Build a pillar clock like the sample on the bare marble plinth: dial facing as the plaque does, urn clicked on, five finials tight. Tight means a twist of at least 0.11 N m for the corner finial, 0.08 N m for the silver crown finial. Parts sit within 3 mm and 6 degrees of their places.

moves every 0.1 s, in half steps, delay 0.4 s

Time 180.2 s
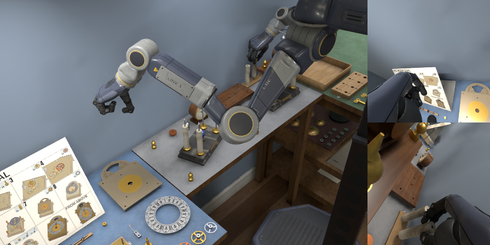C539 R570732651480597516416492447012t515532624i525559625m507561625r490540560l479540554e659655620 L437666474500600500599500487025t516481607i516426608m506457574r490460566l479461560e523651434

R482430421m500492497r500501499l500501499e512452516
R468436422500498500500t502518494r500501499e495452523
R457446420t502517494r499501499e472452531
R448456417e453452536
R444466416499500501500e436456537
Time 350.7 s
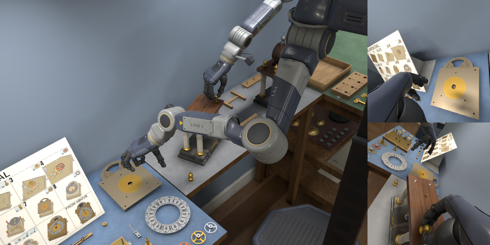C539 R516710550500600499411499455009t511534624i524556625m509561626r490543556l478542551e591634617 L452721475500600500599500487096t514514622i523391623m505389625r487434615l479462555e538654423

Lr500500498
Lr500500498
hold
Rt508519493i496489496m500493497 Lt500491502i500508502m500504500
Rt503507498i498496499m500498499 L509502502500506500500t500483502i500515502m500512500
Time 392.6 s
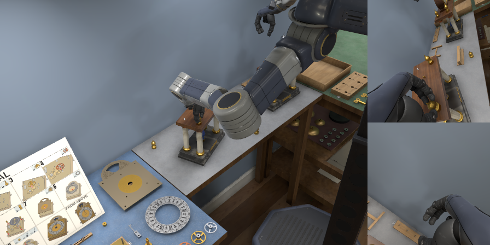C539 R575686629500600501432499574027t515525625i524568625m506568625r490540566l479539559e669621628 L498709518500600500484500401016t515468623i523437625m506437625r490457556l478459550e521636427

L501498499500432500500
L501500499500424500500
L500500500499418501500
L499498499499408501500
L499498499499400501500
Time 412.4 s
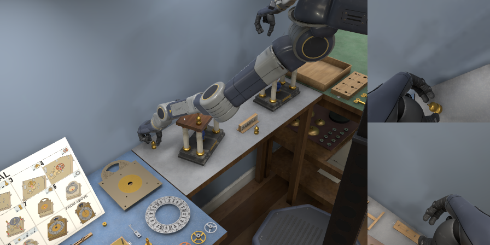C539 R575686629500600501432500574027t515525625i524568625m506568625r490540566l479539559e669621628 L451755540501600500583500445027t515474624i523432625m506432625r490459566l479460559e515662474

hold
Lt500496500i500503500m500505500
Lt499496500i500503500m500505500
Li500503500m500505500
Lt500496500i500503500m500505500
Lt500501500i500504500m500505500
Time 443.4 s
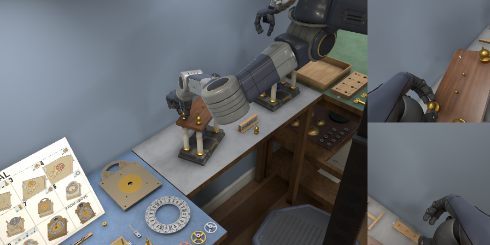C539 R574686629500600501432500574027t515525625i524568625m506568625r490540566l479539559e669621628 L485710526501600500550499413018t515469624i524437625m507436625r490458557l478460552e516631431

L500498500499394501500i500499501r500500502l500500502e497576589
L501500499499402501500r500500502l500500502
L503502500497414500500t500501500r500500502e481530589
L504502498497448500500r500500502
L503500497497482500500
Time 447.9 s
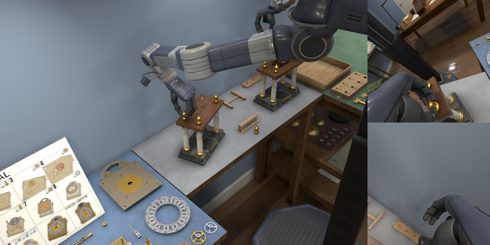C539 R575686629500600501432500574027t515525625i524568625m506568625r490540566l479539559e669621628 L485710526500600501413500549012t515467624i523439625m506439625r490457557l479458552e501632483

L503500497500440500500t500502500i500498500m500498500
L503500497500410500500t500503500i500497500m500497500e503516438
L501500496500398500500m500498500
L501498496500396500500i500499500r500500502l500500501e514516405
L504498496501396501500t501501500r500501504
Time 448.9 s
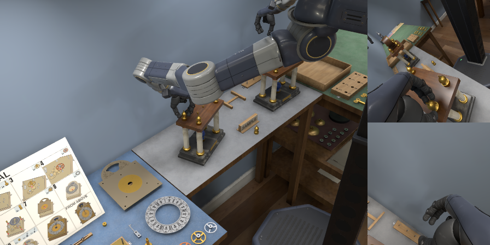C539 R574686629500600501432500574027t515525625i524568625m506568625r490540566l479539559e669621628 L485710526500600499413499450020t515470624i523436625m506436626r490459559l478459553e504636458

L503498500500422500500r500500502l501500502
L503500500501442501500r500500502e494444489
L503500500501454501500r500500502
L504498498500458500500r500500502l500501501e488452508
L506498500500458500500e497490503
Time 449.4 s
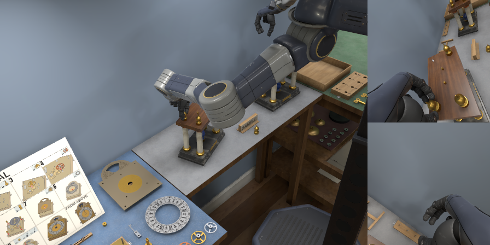C539 R575686629500600501432500574027t515525625i524568625m506568625r490540566l479539559e669621628 L485710526500600499491499400022t515471624i523435625m506435626r490459562l478460558e513633436

L506500500500454500500r500501501e515538487
L504500498500450500500
L500498497500450500500
L499498499501448501500
L500500500499430501500e525592517
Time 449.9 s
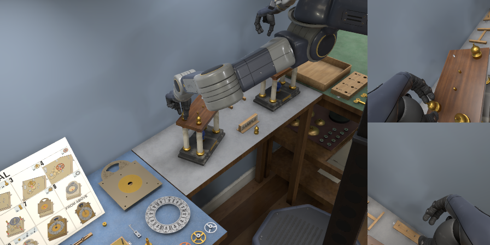C539 R574686629500600501432500574027t515525625i524568625m506568625r490540566l479539559e669621628 L485710526500600499537499407022t515471624i523435625m506435626r490459565l478461560e512622435

L500500500499410501500
L500498503499398501500e509596570
L501498501499396501500e495576591
L501500499499402501500
L501500499497412500500e483532590
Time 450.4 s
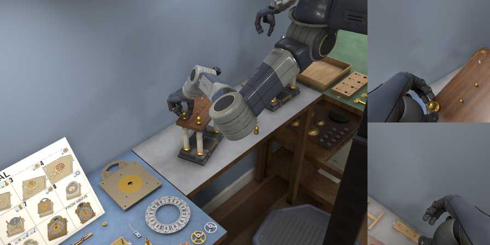C539 R575686629500600501432499574027t515525625i524568625m506568625r490540566l479539559e669621628 L485710525501600500579499439022t515471624i523435625m506435626r490460566l478461560e520644433

L504502498497444500500
L504500498497480500500
L503500497499496499500
L501500499500500500500
L501500499
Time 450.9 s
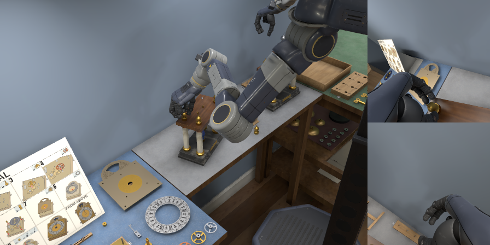C539 R575686630500600501432500574027t515525625i524568625m506568625r490540566l479539559e669621628 L485710526500600501596500526022t515471624i523435625m506435626r490460566l478461560e520663454

Lt500498500i500502500m500503499
L500498500500502500500t500496500i500504500m500506499
L501496501500504500500t500496500m500505500
L503496500500510500500t500496500i500504500m500504500
L501498499500518500500t500501500i500504500m500499500
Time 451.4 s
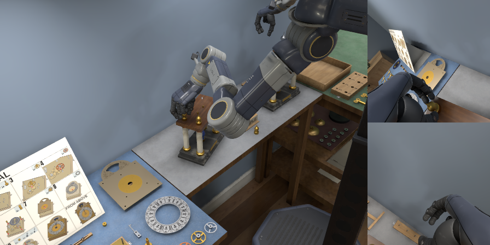C539 R575686629500600501432499574027t515525625i524568625m506568625r490540566l479539559e669621628 L485710526500600500593500536022t515471624i523435625m506435626r490460566l478461560e519663457

L501500499500542500500i500504500e498478458
L501500499501572499500i500505500
L501498496501586499500i500505500e505448415
L503498494500590500500t500496499i500501499m500502499
L504500496500592500500t501486496i499505497m500506497r500499498l501499498e498424431
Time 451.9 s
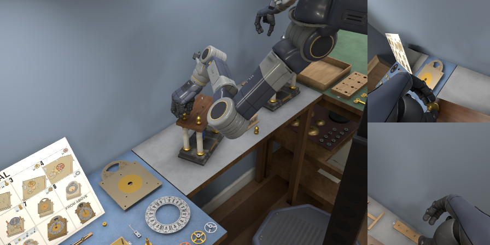C539 R575686629500600501432500574027t515525625i524568625m506568625r490540566l479539559e669621628 L485710526500600500596500528014t515469625i523440625m506439626r490460566l478461560e519662455

L503500497501590499500t502477492i498510495m500510496r500500497
L500498497501578499500t502476491i497513495m500511496r500500497l501499497e478406471
L500498497503566500500t501478492r500500497
L501498499503560500500r500500497l500500498
L500498497501552499500m499510495r500500497l500500498
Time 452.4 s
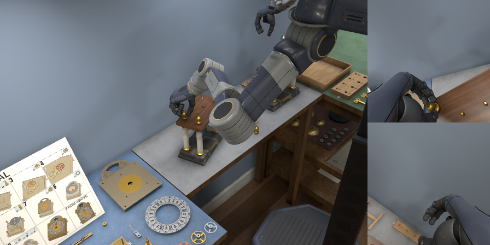C539 R575686629500600501432499574027t515525625i524568625m506568625r490540566l479539559e669621628 L486710526500600499588499452012t516468624i524442625m506440624r490460566l479461559e519647436

L497498497500544500500r500500497l500500498e480450519
L497498497501540501500e501514501
L497498497501538501500r500499497l500499498e516552485
L497498497500542500500e519572491
L496498499500556500500
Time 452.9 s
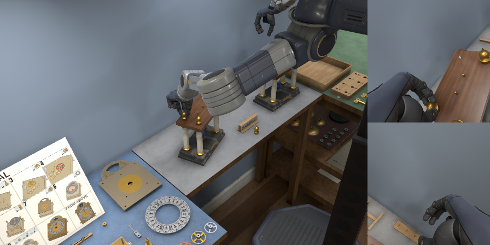C539 R574686629500600501432500574027t515525625i524568625m506568625r490540566l479539559e669621628 L486710526501600500542499409009t516466624i523443625m506440625r490460561l479460555e511621435

L497498500501560499500t499479492r499499499l500499498
L497496500501538499500
L497496500500514500500
Lt498479492r500499499
hold
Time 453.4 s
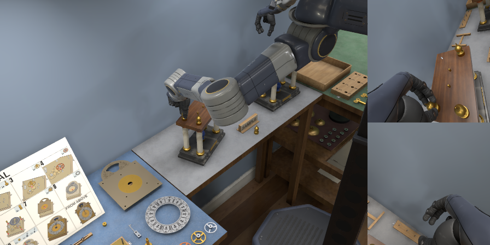C539 R575686629500600501432499574027t515525625i524568625m506568625r490540566l479539559e669621628 L486710526500600499501499400009t517466624i523443625m505441624r490459557l479459553e514633434

L499496499501504501500
L497496500501524501500
L497498500500544500500
L497496500500552500500t497479492r500499500
L497496500500554500500
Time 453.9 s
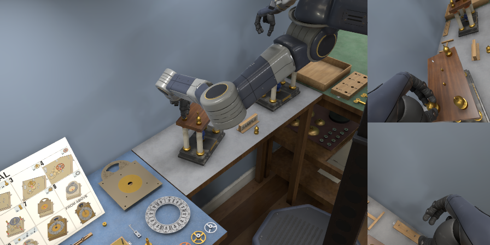C539 R575686629500600501432499574027t515525625i524568625m506568625r490540566l479539559e669621628 L486710526500600499483500401009t517466624i523443625m505441624r490458556l478458551e514636436

L497496500500554500500e471498555
L497496500500554500500
L499496501500550500500
L499496501500540500500
L499496501500524500500e487490529
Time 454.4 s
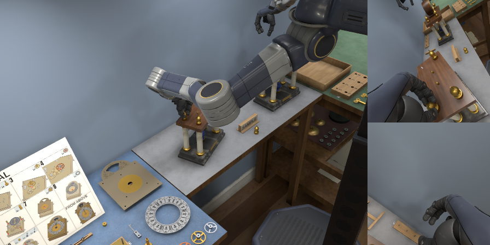C539 R575686629500600501432499574027t515525625i524568625m506568625r490540566l479539559e669621628 L486710525500600500448500415009t517466624i523443625m505441624r490457556l478458551e510639444

Lt496479492
hold
hold
L499496501500522500500
L497496503500544500500
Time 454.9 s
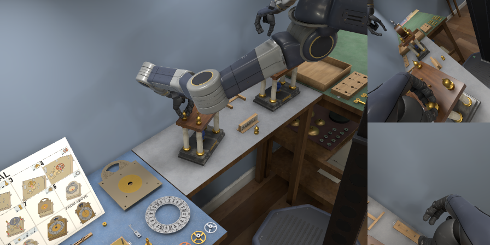C539 R574686629500600501432500574027t515525625i524568625m506568625r490540566l479539559e669621628 L485710525500600500419500441009t517465624i523442625m505441624r490457556l478458551e505637455

L499496504500552500500
L499496504500552500500t495480492e487486559
L500496503500548500500
L500496503500542500500
L500496503500524500500
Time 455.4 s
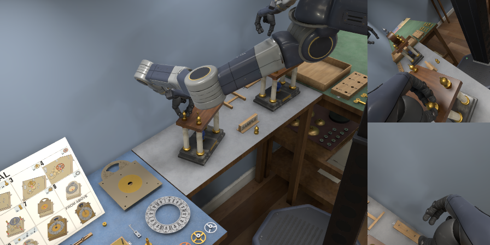C539 R575686629500600501432499574027t515525625i524568625m506568625r490540566l479539559e669621628 L485710525500600500410500456009t516465624i523442625m505440624r490457556l478458551e504637460

L500496503500508500500
hold
hold
L502496504500520500500
L502496504500540500500
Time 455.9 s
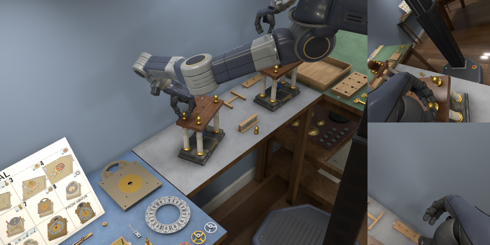C539 R574686629500600501432499574027t515525625i524568625m506568625r490540566l479539559e669621628 L485710525500600500400500493009t516465624i523442625m505440624r490457556l478458551e501635471

L502496504500546500500t494480491
L502496504500546500500e498486544
L502496504499542501500
L502496504500536500500
L503496503500522500500
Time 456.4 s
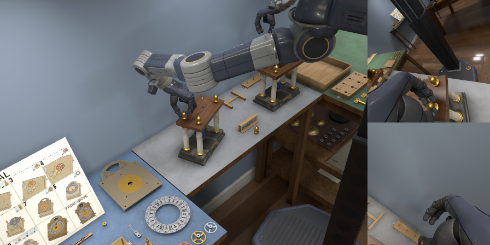C539 R574686629500600501432499574027t515525625i524568625m506568625r490540566l479539559e669621628 L485710525500600500400500508009t516465624i523442625m505440624r490457556l478458551e501635475

Lt493481492m501511495
hold
L503496503500502500500
hold
hold
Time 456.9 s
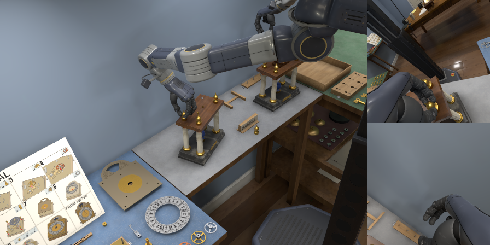C539 R574686629500600501432499574027t515525625i524568625m506568625r490540566l479539559e669621628 L485710526500600500408500540009t516465623i523442625m505440624r490457556l478458551e501632482

L503496500500488500500t495486494i498510496m500508496
L503496500500472500500t498495499i500503499m500503499
L503496500500446500500t500501500i500499500m500499500e500508467
L503498500500420500500t501502500i500498500m500498500
L504498498500408500500t501503500i500496500m500498500e509514419
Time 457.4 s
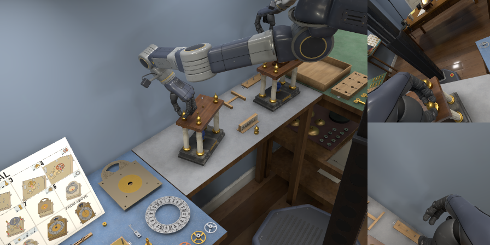C539 R575686629500600501432499574027t515525625i524568625m506568625r490540566l479539559e669621628 L485710526500600500409500541009t516465624i523442625m506440624r490457556l478458551e501632482

L503498497500406500500t501503500i499497500m500498500
L503498497500406500500t500502500m500498500e523516407
L504498498500406500500m500499500
L504498498501406501500m500501500e536512408
L503500497501406501500i500499500
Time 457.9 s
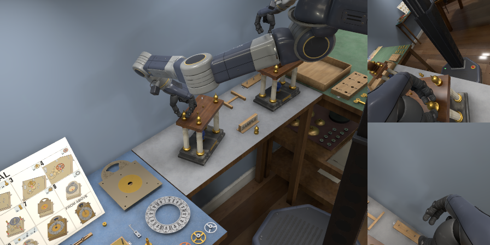C539 R575686629500600501432500574027t515525625i524568625m506568625r490540566l479539559e669621628 L485710526500600500401500485015t516468624i524439626m506437625r490457556l478458551e502635469

L503500497500406500500t500501500i500498500m500501500r500500503l500501501e539500425
L503498500500408500500t499501500m500499500r500500504l501503503e531482436
L503498500501418501500r500502506l501502505
L503498500501430501500t499501500r500501504l500500504e506456473
L503498500501454501500l500500503
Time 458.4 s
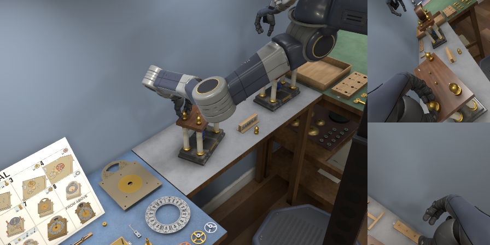C539 R575686629500600501432500574027t515525625i524568625m506568625r490540566l479539559e669621628 L485710526500600499451499413018t516470624i523436626m506436625r490457556l478458551e510638443

Lr500500502
Ll500500502
Lt500501501r500500502
L501498499t500499501i501504500m500502501r500501503l501500503
Lt500496500i501506499m500504500
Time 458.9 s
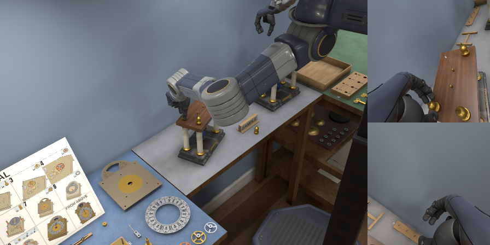C539 R575686629500600501432499574027t515525625i524568625m506568625r490540566l479539559e669620628 L485710526500600500517500402021t515471624i523435626m506435625r490458562l478460556e515630433

L503498500500504500500t500495500i500506500m500505500r500501501
L503498500500510500500t500495500i500506500m500506500
L501498499500516500500t500501500i499500500m500505500
L500500497500528500500t500496499i499503499m500501499
L503500497500542500500t501486495i498507497m500505497r500500498l500500498
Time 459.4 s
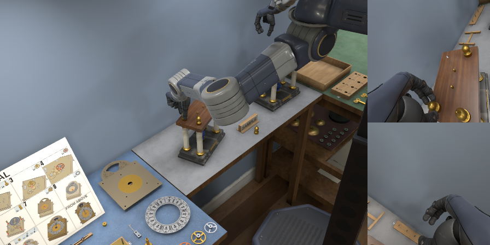C539 R574686629500600501432499574027t515525625i524568625m506568625r490540566l479539559e669621628 L485710526500600500518500402016t515469624i524439625m506438625r490459566l479461560e515630432

L503500497501550499500t501480493i498511496m500507496r500500497l500500497e488524527
L503498500501552499500t501482494
L503498500500552500500t500484494r500500497l501500497
L504498498500552500500t499482493i498512495m499508496r500500497
L504498498500550500500t497479492i498514495l501499498e476500543
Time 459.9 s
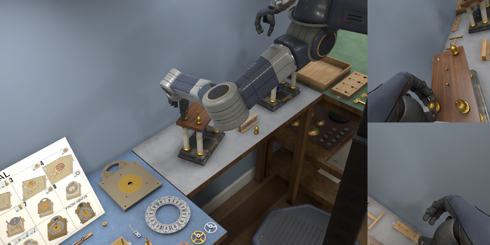C539 R575686629500600501432500574027t515525625i524568625m506568625r490540566l479539559e669621628 L485710526500600500491500400011t516467624i524440626m506441625r490459565l479461559e515635434

L504498498499544501500t496477491i498515494m500508496r500500497l500500498
L504496498499528501500l500500498
Lr500499497l500500498
Lt494479491i497514495l500499498
hold
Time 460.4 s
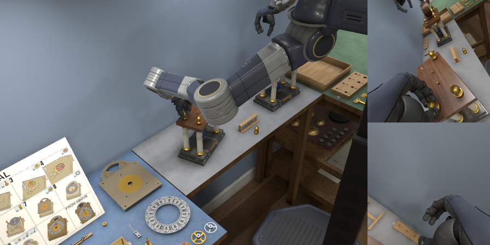C539 R574686629500600501432499574027t515525625i524568625m506568625r490540566l479539559e669620628 L485710526500600500446501416008t520465624i524440625m505443624r490460561l479460555e510638443

L504498498500502500500t492478491r499499498l500499499
L506498497500522500500
L506498497500544500500
L506498497500554500500t491479491r500499499l500499499e476490556
L506498497499552499500
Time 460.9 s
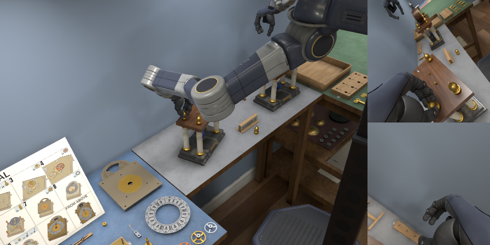C539 R574686629500600501432500574027t515525625i524568625m506568625r490540566l479539559e669620628 L485710526500600500439500420008t520465624i524440626m506443624r490459558l479459552e509638447

L506496497497534500500
Lt490479491r500499500
hold
L506498497500502500500t489478491
hold
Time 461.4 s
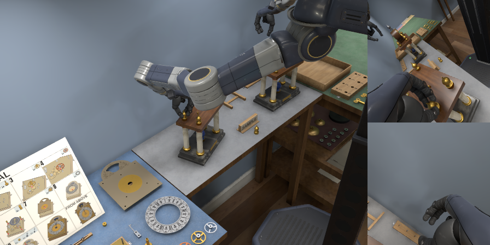C539 R574686630500600501432500574027t515525625i524568625m506568625r490540566l479539559e669620628 L485710526501600500414501449008t520465624i524441626m506443624r490458556l478458551e505637457

Lt488478490m500506497
Lt490481492i498512496m500505498
L506496497t495492497i499505498m500502499
Lt500501500i500499500m501500500
Lt500502500i500498500m500498500
Lt500503500i500497500m500497500
Lt499503500i500495500m500496500
Lt497506500i500493500m501492500r500502503l500501503
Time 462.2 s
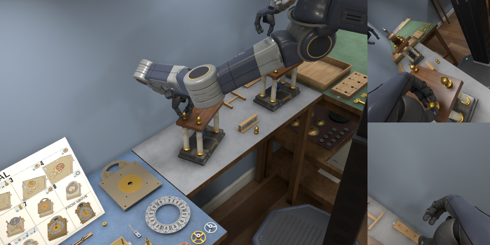C539 R574686629500600501432500574027t515525625i524568625m506568625r490540566l479539559e669620628 L485710526501600500412501452008t520465624i524441626m505443624r490457556l478458551e504637459

Lt496505500r500503504
Lt496503500r500502507l501502506
Lm500498501l500501503
Lr500500504l500500503
Lt499500500r500500502l500500502
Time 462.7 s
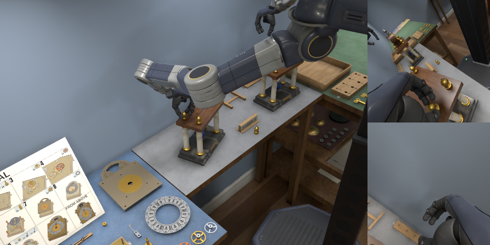C539 R575686629500600501432499574027t515525625i524568625m506568625r490540566l479539559e669620628 L486709526501600500412500452020t520471624i524435626m506438625r490457557l478458551e504636459

L503498497r500500502
L501488496r500500502
L501476499l501500501
L511466500501498501500
L525462499
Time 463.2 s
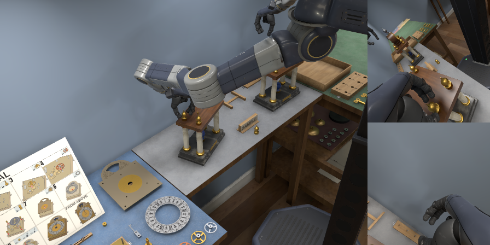C539 R574686629500600501432500574027t515525625i524568625m506568625r490540566l479539559e669620628 L485709526501600500412500452027t516474624i524432626m506432625r490460564l478460557e504636459

L551468503499496501500l500501501e503484473
L577478511499494501500e507488469
L593500520500494500500e510502474
L596520526501494501500e509516487
L596534528503494500500e510528495
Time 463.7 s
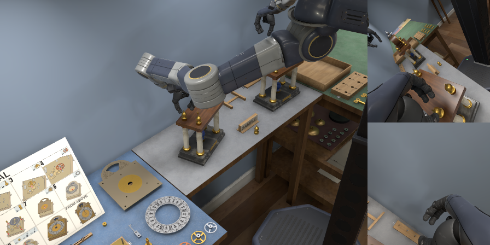C539 R574686629500600501432500574027t515525625i524568625m506568625r490540566l479539559e669620628 L488703526500600500413500451027t515474624i524432626m506432626r490460566l479460559e504634455

L595540527501494499500e508528500
L592546524501492499500e506528508
L587550523503492500500
L582556526503494500500
L576564532501494499500
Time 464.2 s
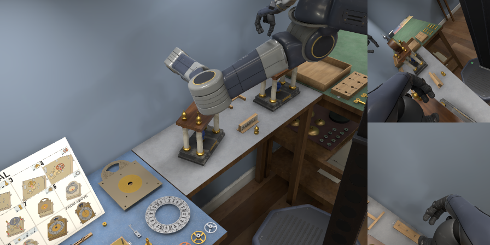C539 R575686629500600501432500574027t515525625i524568625m506568625r490540566l479539559e669621628 L512705532498600500415499447027t515474624i524432626m506432626r490460566l479461560e507635449

L570568537499494499500e503542547
L565570538500494500500e506542549
L565572538501492499500e512546549
L567570537501492499500
L562564533500494500500
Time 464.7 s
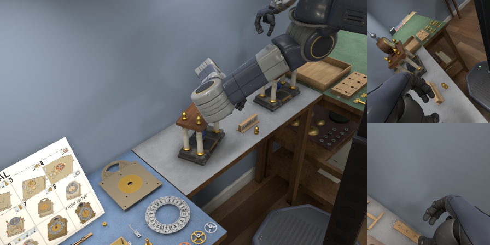C539 R575686629500600501432499574027t515525625i524568625m506568625r490540566l479539559e669621628 L535720540499600500419500441027t515474624i524432626m506432626r490460566l479461560e509645454

L554558530501494501500
L539550522503496500500
L523538510
L509522502
hold
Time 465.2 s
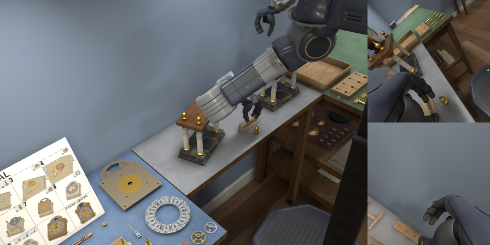C539 R575686629500600501432500574027t515525625i524568625m506568625r490540566l479539559e669621628 L553740550500600499423500436027t515474624i524432626m506432626r490460566l479461560e512658468

hold
hold
hold
L501508499500498500500
L501518499499498501500
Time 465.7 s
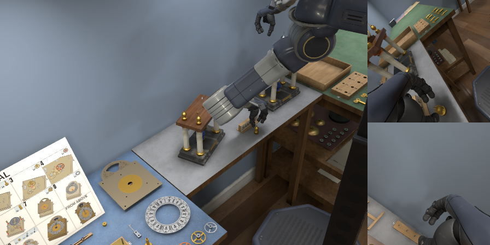C539 R575686630500600501432500574027t515525625i524568625m506568625r490540566l479539559e669621628 L558748554501600500424501435027t515474624i524432626m506432626r490460566l479461560e517664473

L503526497
L503528497e509510508
L500524497
L500516497
L501508499
hold
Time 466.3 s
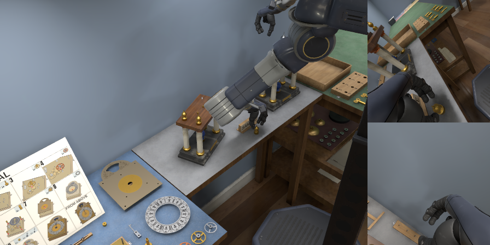C539 R575686630500600501432500574027t515525625i524568625m506568625r490540566l479539559e669621628 L558752554500600500425500434027t515474624i524432626m506432626r490460566l479461560e518666473

hold
hold
Lt500495500i500506500m500505500
hold
Li500506500m500506500
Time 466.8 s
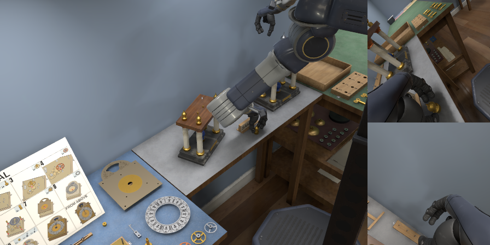C539 R575686629500600501432500574027t515525625i524568625m506568625r490540566l479539559e669621628 L558756554500600500425500434027t515474624i524432626m506432626r490460566l479461560e520667474

Lt500496500i499506500m500506500
Li500506500m500506500
Lt500496500i500506500m500506500
Lt500497499i500503499m500502499
Lt501489497i499504498m500504497r500500498l500499498
Lt501483494i498507497m500506496r500500497l501500497
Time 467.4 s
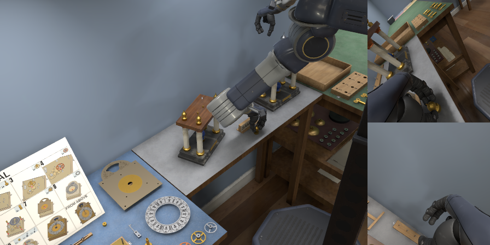C539 R575686630500600501432500574027t515525625i524568625m506568625r490540566l479539559e669621628 L558756554500600500425500434014t515469624i524440626m506440626r490460566l479461560e519667474

Lt502482494i498508497m500507496l501500497
L500490497i498509497m500509496r500500497l501499497
L499474499500498500500r500500497l501500498
L489456500500490500500r500500497l500500498
L476438505500480500500r500500497l500500498
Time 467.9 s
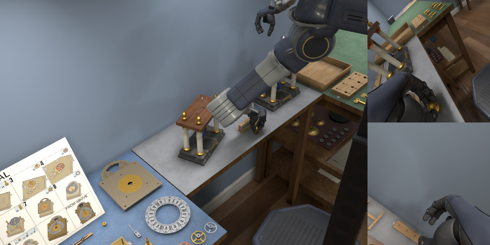C539 R575686630500600501432500574027t515525625i524568625m506568625r490540566l479539559e669621628 L558756554500600500425500434011t515467624i524442626m506441625r490460564l479461557e519667474

L458428513500472500500e471460481
L446424521500466500500r500499497l500499498e471458484
L439422528500464500500e475462488
L438422532500464500500e478466491
L435424533500464500500r499499499l500499499e480468495
